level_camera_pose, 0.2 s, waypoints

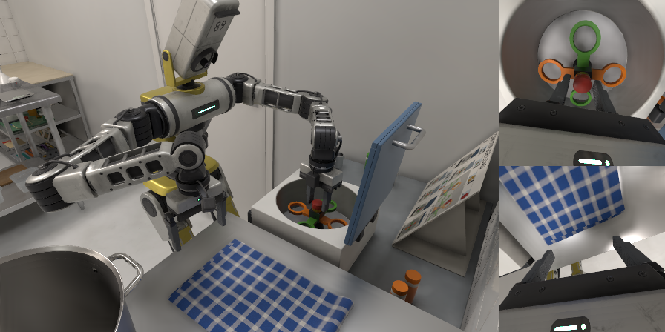R -126 497 555, 0 100 0, -75 0 -66, 110. L 181 573 753, 0 100 0, 66 1 -75, 43. Base. Camera 714, -1 51 86, 100 3 0
R469624389500600500425500434110 L545643438500600500566501425043 B500500500

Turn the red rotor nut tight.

L545643438500600500566501425003
